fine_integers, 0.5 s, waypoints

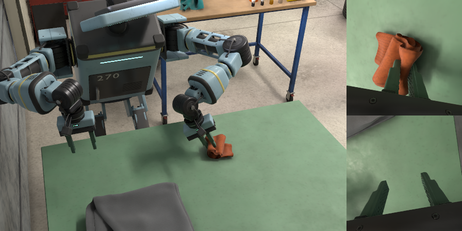R 574 -216 174, 2 11 -99, -15 -98 -11, 58. L 536 247 34, 13 45 -88, -24 -85 -47, 14. Base. Camera 1702 -267 1091, -77 24 -59, 30 95 0
57367,-21610,17402,-30257,2282,-181,5832,53621,24716,3428,-26304,3643,-938,1430,0,0,0

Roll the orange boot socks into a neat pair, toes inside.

57338,-21598,17409,-30165,2277,-105,5832,53910,25672,4529,-28798,3778,-518,938,26,4,-4
